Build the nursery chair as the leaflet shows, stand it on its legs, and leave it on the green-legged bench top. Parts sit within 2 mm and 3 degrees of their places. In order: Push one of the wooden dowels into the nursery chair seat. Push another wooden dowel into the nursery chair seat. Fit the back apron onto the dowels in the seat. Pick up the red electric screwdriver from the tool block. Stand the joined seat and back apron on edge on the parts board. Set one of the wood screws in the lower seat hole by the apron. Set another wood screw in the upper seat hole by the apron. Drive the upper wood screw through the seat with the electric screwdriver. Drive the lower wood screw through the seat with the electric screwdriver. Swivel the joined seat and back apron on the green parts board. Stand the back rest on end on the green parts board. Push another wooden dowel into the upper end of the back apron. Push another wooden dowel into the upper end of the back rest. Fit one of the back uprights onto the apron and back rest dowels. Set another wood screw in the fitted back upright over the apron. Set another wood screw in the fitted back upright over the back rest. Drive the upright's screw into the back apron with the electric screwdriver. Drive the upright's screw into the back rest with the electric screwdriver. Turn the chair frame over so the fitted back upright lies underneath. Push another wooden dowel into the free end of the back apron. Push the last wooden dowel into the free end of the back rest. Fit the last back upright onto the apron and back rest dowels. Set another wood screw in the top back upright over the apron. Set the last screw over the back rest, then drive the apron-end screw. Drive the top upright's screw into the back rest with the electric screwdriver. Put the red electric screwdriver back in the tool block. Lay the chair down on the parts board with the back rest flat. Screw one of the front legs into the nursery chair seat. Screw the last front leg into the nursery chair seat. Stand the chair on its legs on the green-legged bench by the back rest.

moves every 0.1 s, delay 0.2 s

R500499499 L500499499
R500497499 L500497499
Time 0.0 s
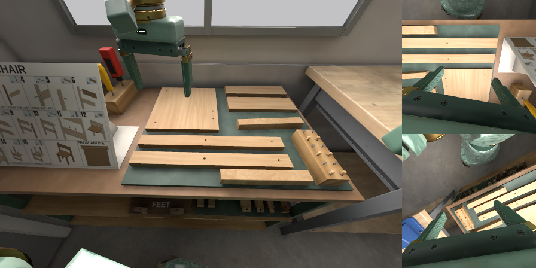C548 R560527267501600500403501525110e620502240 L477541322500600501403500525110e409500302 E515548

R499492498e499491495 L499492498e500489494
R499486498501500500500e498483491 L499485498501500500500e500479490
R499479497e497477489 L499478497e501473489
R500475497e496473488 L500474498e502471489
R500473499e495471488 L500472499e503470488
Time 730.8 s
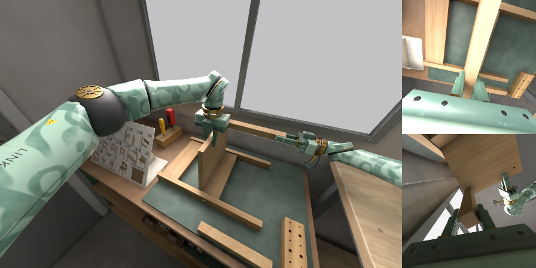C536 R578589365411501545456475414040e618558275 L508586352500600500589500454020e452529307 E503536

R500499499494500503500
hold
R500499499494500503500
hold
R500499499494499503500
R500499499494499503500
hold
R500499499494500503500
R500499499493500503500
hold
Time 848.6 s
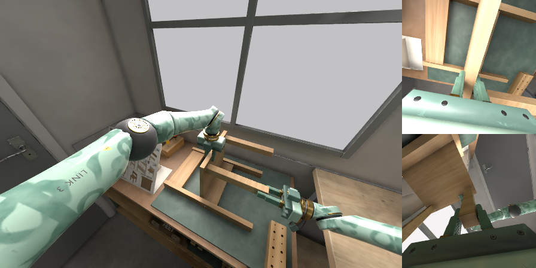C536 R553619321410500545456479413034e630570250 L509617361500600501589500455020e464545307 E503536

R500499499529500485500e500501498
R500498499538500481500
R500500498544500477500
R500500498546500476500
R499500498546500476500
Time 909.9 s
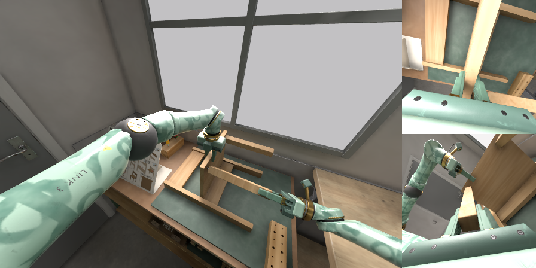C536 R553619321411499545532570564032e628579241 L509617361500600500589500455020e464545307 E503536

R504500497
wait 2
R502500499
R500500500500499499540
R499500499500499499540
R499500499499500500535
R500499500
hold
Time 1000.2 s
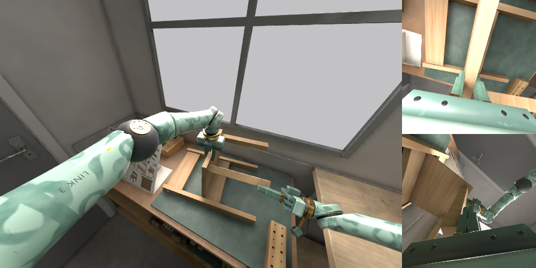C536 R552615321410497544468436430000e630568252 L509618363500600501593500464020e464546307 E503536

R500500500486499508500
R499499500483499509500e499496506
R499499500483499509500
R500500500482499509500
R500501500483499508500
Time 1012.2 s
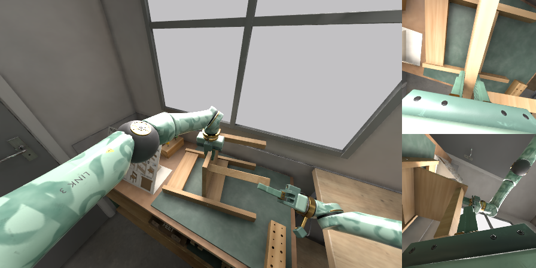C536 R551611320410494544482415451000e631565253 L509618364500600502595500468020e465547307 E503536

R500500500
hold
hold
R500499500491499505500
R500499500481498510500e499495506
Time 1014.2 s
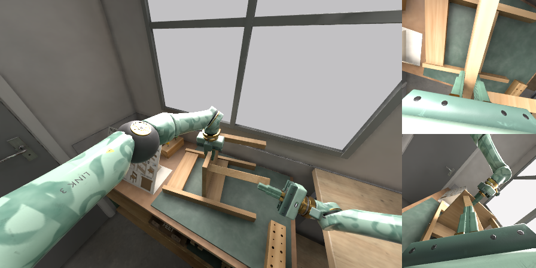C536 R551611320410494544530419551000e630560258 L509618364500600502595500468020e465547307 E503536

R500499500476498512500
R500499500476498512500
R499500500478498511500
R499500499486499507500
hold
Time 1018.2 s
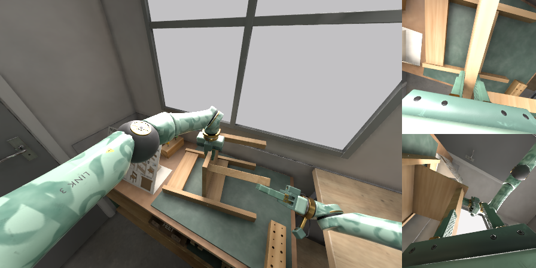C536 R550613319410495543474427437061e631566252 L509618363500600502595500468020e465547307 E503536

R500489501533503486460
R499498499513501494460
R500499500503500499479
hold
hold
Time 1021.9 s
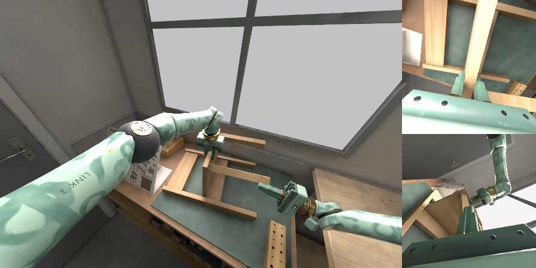C536 R551612320410494544516403518000e630562256 L509618364500600502595500468020e465547307 E503536

hold
hold
R499499500500500500500
hold
hold
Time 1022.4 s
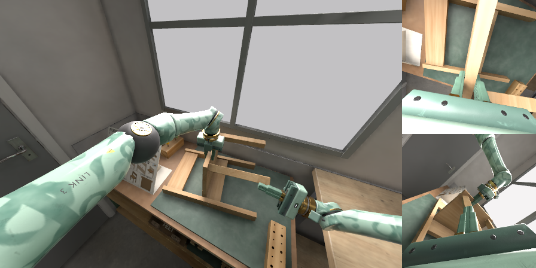C536 R551611320410494543525411539000e630561257 L509618364500600502595500468020e465547307 E503536

hold
hold
R499499498
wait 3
R500499499491500505500
R500499499481499510500
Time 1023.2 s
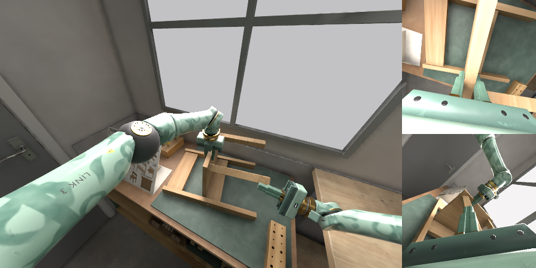C536 R550611320410494543525411539000e630561257 L509618364500600502595500468020e465547307 E503536

R499499499476498513500
R499500499476498512500
R500500499476498512500e498494507
R500499499476498512500
R499499499477498512500
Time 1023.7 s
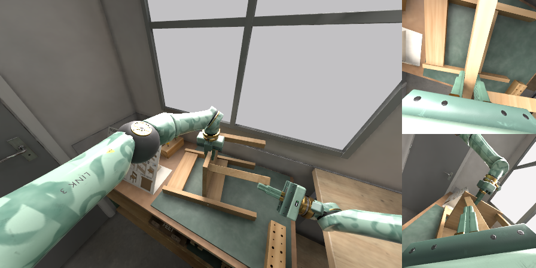C536 R550611320410493544536432564000e630560258 L509618364500600502595500468020e465547307 E503536

R499499499478498511500
R500500499486499507500
R500499499495500503500
hold
R499499499
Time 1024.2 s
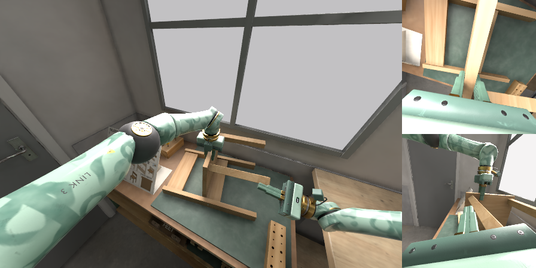C536 R551612320410494544543469585000e629558261 L509619364500600502595500468020e465547307 E503536

R499499499499500500500
R499499499493499504500
R500499499487499507500
R500500500483499509500
R499500499482499509500
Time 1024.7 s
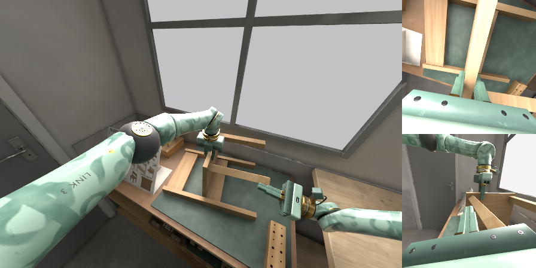C536 R550612320410493544544477587000e629558261 L509619364500600502595500468020e465547307 E503536

R499499499483498509500e494490515
R499499499484498508500e489483525
R499499500490499505500
R499499500
Re499498502
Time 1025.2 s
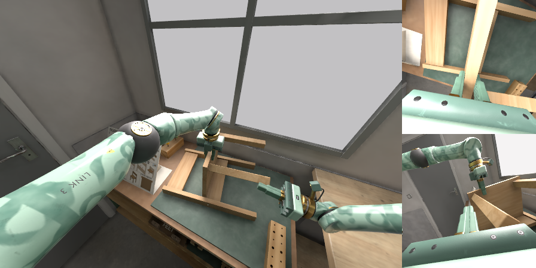C536 R551612320410494544543511590000e626553267 L509618364500600502595500468020e465547307 E503536

R500499499
R499499499500500500500
R499500499500500500540
R500500499500500500540
R500499499500500500540
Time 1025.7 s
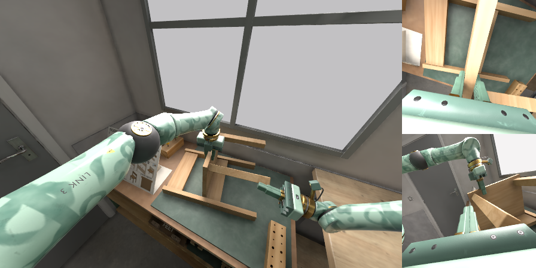C536 R551611320410493544543513590003e625552269 L509618364500600502595500468020e465547307 E503536

R500499499500500500520
R499499499503501498500
R499499498519502490500e507510486
R500499498537503481500e510516478
R501500498546503476500e510518476
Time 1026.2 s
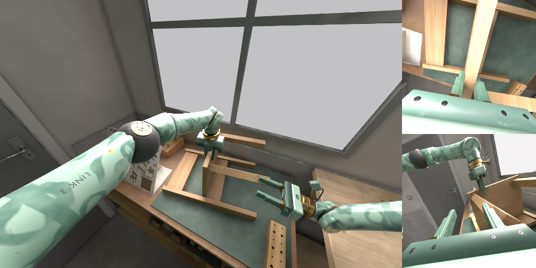C536 R550611320410494544544508590060e625552269 L509618364500600502595500468020e465547307 E503536

R501500499548504475500
R500500499548504475500
R500499499548504475500
R500499499548504475500
R499499499548503476500
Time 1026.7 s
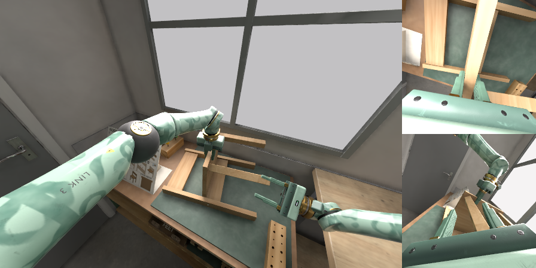C536 R550611320410494544533424556060e629559259 L509618364500600502595500468020e465547307 E503536

R499499498548503475500
R500500498548504475500
R500499499548504475500
R500499499548504476500
R499499499548503476500
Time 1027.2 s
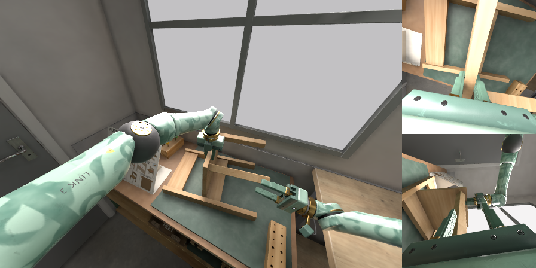C536 R551611320410494544494404473060e630563254 L509618364500600502595500468020e465547307 E503536

R499500499548504475500e500504496
R499500499548504475500
R500499498545504477500
R500499499529502485500
hold
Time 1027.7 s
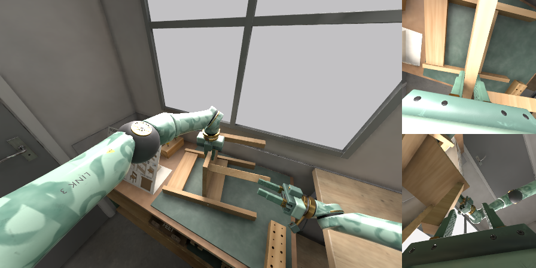C536 R550611320410494544460468414060e631566251 L509618364500600502595500468020e465547307 E503536

hold
R500500499500500500460
R500500499500500500460
R499499499500500500460
R499499499500500500480
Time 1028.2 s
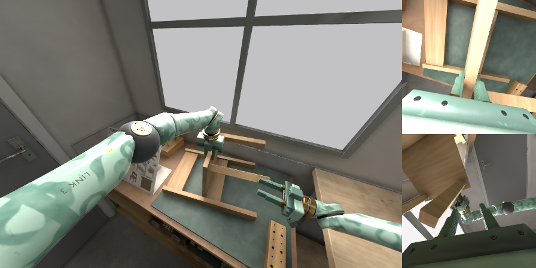C536 R551611320410494544457488410033e631567250 L509618364500600502595500468020e465547307 E503536

hold
hold
R499499499498500501500
R499499499491500505500
R500499499484499508500
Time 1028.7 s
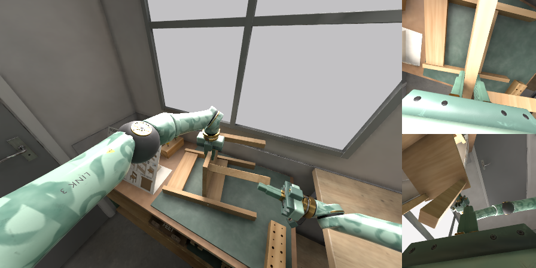C536 R551611320410494544457487410000e631567250 L509618364500600502595500468020e465547307 E503536

R500499499480498510500
R500499499480498510500
R499499499487499507500
hold
hold
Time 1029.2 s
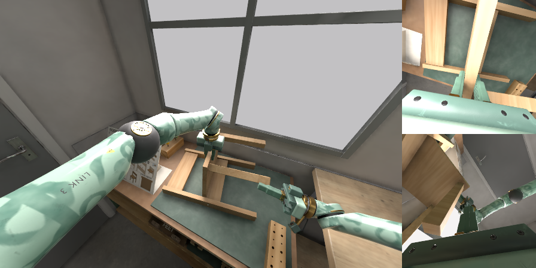C536 R551611320410494544463456418000e631566251 L509618364500600502595500468020e465547307 E503536

hold
R500499499491499505500
R500499499481499510500
R499499499476498512500
R499500499476498512500
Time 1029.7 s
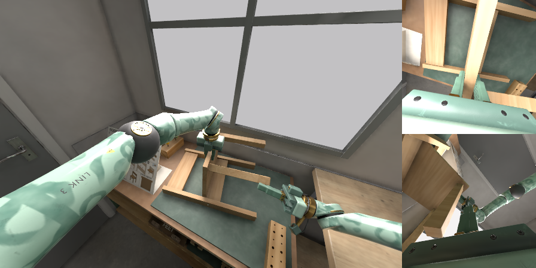C536 R551611320410494544467445423000e631566251 L509618364500600502595500468020e465547307 E503536

R499499499476498512500
R500499499477498512500e499495506
R500499499477498512500
R499499499478498511500
R499500499486499507500
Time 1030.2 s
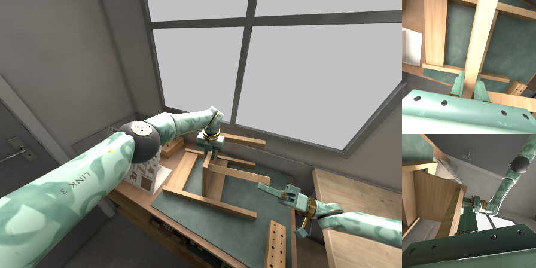C536 R551612320410494543484412454000e631565253 L509619364500600502595500468020e465547307 E503536

R499499499495500503500
hold
hold
R500500499491499505500
R500500499481498510500
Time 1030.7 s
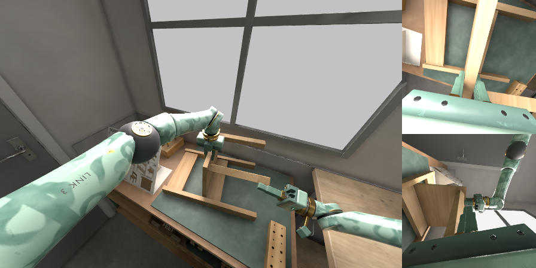C536 R550612320410494544492405470000e630564254 L509619364500600502595500468020e465547307 E503536

R500499499476498512500
R500499499476498512500
R499499499476498512500
R499499499477498512500
R499499499477498512500
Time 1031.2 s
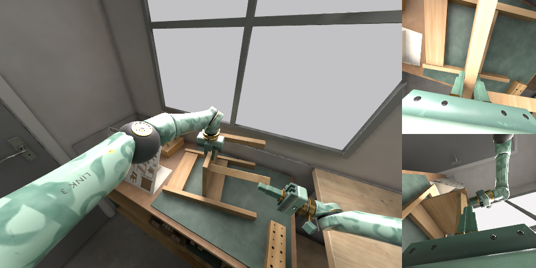C536 R551612320410493543510401505000e630563255 L509619364500600502595500468020e465547307 E503536

R500499499478498511500
R500499499486499507500
R499499499495500503500
hold
hold
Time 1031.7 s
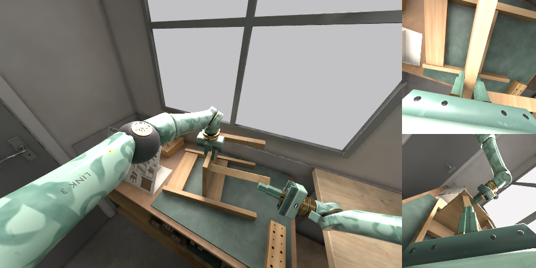C536 R551612320410494544525411539000e630561257 L509619364500600502595500468020e465547307 E503536

R500499499491499505500e499496505
R500499499481498510500
R499499500476498512500
R499499499476498512500
R500499499476498512500
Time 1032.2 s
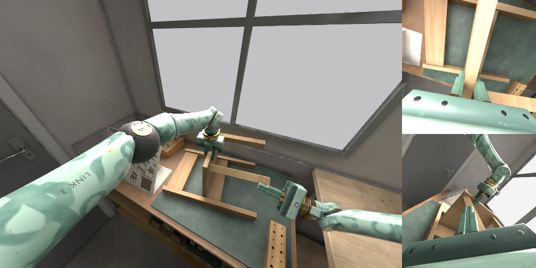C536 R551611320410493543532422554000e630560258 L509618364500600502595500468020e465547307 E503536

R500500499476498512500
R499500499477498512500
R499499499478499511500
R500499499486499507500
R500499499
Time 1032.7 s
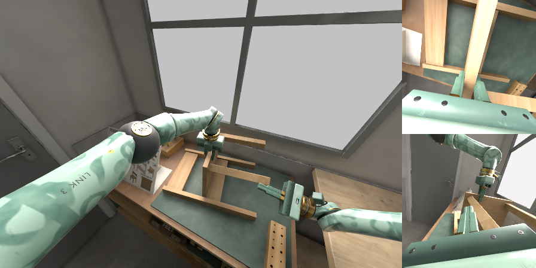C536 R551612320410493544543461582000e629559260 L509619364500600502595500468020e465547307 E503536

hold
hold
R499499499493500504500
R499499499486499507500
R499499499483499509500
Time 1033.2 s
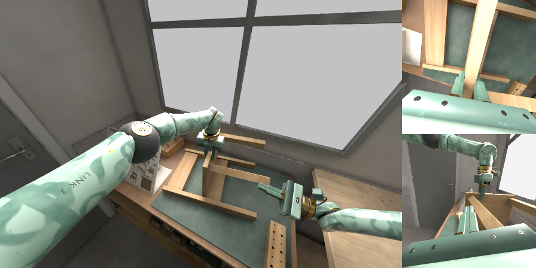C536 R551612320410493544544471585000e629558261 L509619364500600502595500468020e465547307 E503536

R500499499482499509500e498495506
R499500499482498509500e494489515
R499499500484498509500e490483523
R499499500490499505500e491487519
hold
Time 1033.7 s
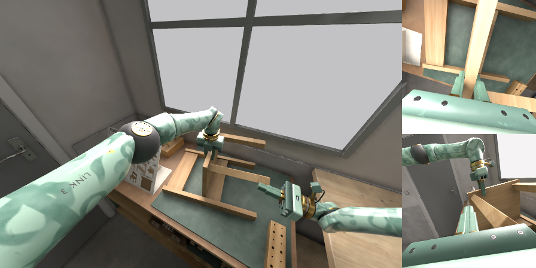C536 R550612320410493544543506590000e628555264 L509619364500600502595500468020e465547307 E503536

hold
hold
R506500495520502490500e510509481 L499500498499502500500
R513500492539503480500e517518464 L499500499500500500500
R518501490548504475500e515516465 L499500500500498500500
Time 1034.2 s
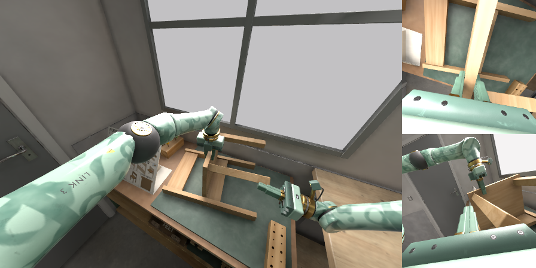C536 R551611320410493544543510590000e625552269 L509618364500600502595500468020e465547307 E503536

R518501491550504474520 L499500501500497500500
R516501492549504475500 L499501502500497500500
R516501492549504475533 L499501503501495500500
R516501492549504475500 L499501503501494500500
R516501492549504475520 L499501504501492500500
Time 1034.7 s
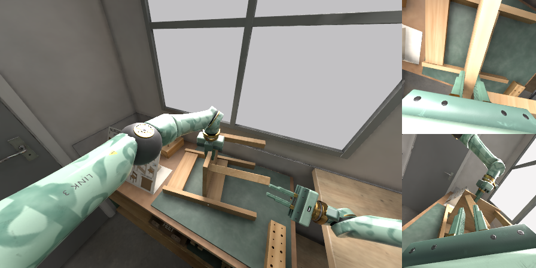C536 R559612316410493544533423555035e632558255 L509619364500600502596500472020e466548307 E503536

R516501492549504475500 L499501505501490500500
R516502494549503475500 L499501506501490500500
R512503502549502476500
R508505510550501477500e495509511 L499501506501493500500
R505506515551500478500
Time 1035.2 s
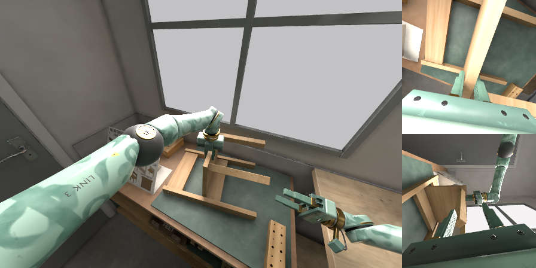C536 R568613312410493543492405470060e634560247 L509619365500600502597500476021e467548307 E503536

R504506516551499478500
R505507515551499478500
R505507515551500478500 L498501504
R505508515551500478500
R505507515550500478500
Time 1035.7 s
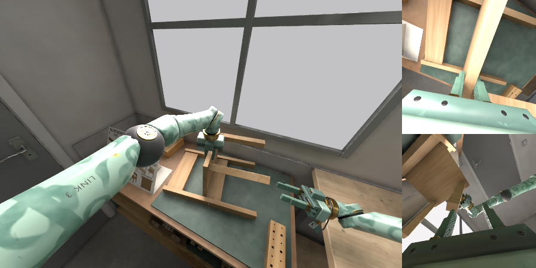C536 R571616319406492534469476408060e631565252 L509619365500600502597500477021e468549306 E503536

R505508515550500478500
R505507514547500479500e494506509
R503505509530500486500
R501501504512500495500
R500500501
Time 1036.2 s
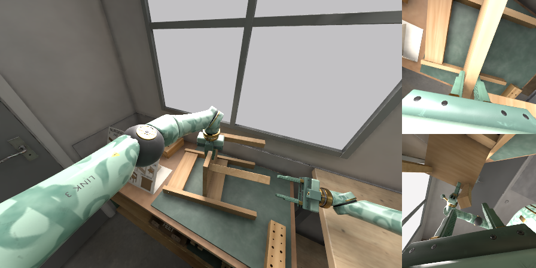C536 R573620326404500529478565427060e627571257 L509619365500600502597500477021e468548306 E503536

hold
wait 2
R501500502
hold
R500501502
hold
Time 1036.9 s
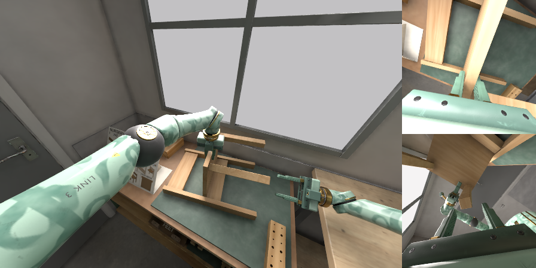C536 R573620327404500529479568430060e626571258 L509619365500600502597500477021e468549306 E503536

hold
hold
L498501502501498500500
L498501501501500500500
L498500499501503500500
L498500497500503500500
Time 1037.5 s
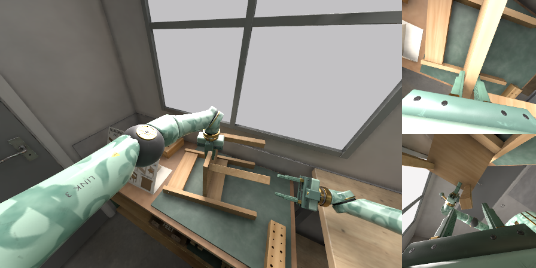C536 R573620327404500529479568430060e626571258 L509619365500600502597500477021e467548307 E503536

L498500497500501500500
hold
hold
R490497503499499499500
R481496507498499499500
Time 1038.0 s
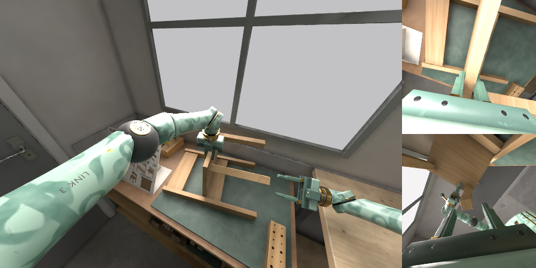C536 R573621327404500529479568430060e626571257 L509619364501600503596500472020e464547307 E503536

R476496509498499499500
R477497507
R478498506
R478499505
R478499505
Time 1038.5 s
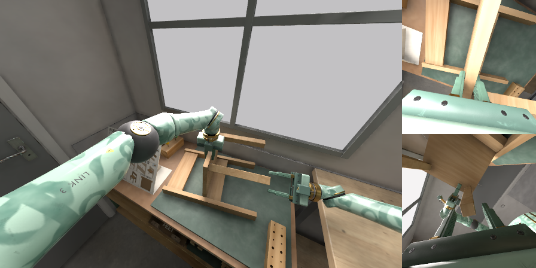C536 R565620330404501527480566428060e624571260 L509619364501600503596500472020e464547307 E503536

R480499504500500500500
R487499502
hold
hold
R500499498500500500460
